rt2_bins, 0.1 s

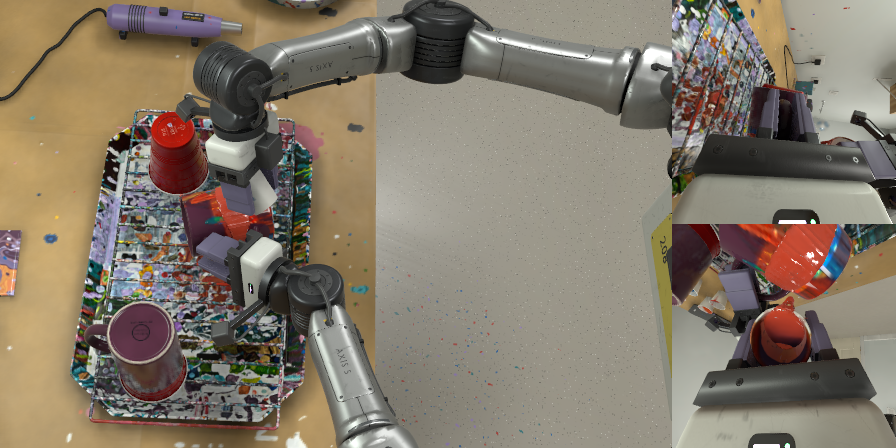R 623 -139 230, -16 38 -91, -47 -84 -27, 49. L 674 -79 158, 83 -48 -29, 10 -38 92, 16. Camera 585 433 1275, -6 -45 -89, -100 -2 8

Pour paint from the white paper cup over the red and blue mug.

0 128 127 128 128 128 128 125 128 128 128 128 128 128 254
